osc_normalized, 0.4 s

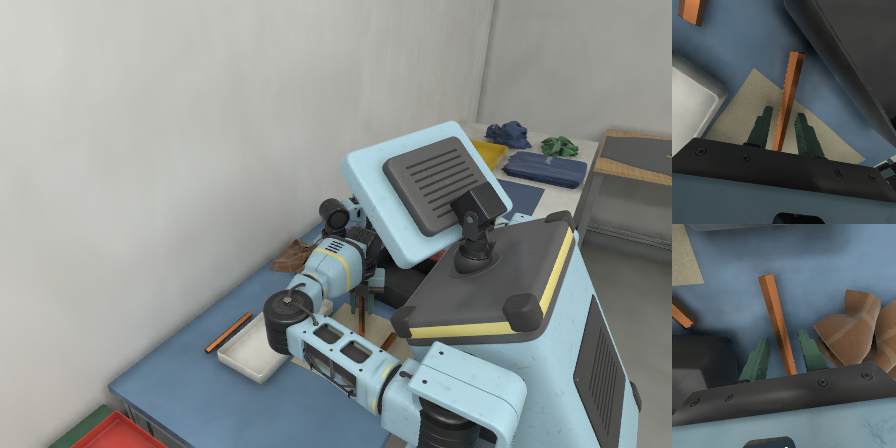R 568 -194 17, 0 1 -100, 99 17 0, 40. L 417 -98 26, 0 1 -100, -89 -46 0, 32. Base. Camera -28 706 821, 47 -72 -50, -84 -54 -1

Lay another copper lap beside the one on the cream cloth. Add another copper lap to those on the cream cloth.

[0.001, 0.001, -0.013, 0.000, 0.000, 0.000, 0.27, -0.005, -0.002, -0.055, 0.000, 0.000, 0.000, 0.41, 0.000, 0.000, 0.000]
